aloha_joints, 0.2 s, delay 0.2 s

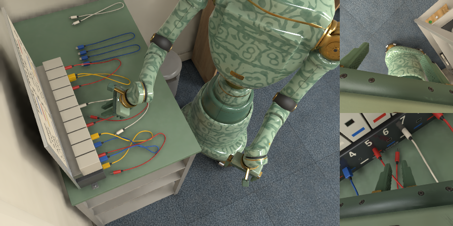R joints 26 20 -17 94 18 -113 106, 534 -385 909, 38 -60 -70, -85 -53 -1, 21. L joints 17 -4 -3 90 42 -128 49, 431 198 789, 0 0 -100, 0 -100 0, 110. Torso joints 383. Base. Camera 934 40 2041, -42 -16 -89, -50 87 8
[0.296, -0.075, -0.059, 1.572, 0.739, -2.238, 0.861, 1.00, 0.447, 0.341, -0.304, 1.633, 0.321, -1.976, 1.844, 0.19, 0.383, 0.000, 0.000, 0.000]

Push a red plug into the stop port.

[0.295, -0.074, -0.059, 1.573, 0.739, -2.238, 0.861, 1.00, 0.479, 0.392, -0.349, 1.469, 0.285, -1.785, 1.827, 0.19, 0.383, 0.000, 0.000, 0.000]
